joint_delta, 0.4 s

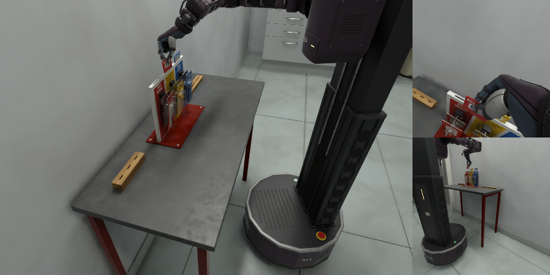R joints 89 31 -88 94 52 -71 98, 612 -41 1094, 13 35 -93, 93 -37 -1, 0, tips 12 32 104, 19 44 105, 3 42 105, -8 35 47, -18 36 43. Torso joints 741. Base. Camera 534 864 1459, -5 -78 -62, -100 7 -1

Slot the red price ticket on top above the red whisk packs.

R487419507358500540450500t502515494i499493497m501492496r500500500l500500500 B500500500
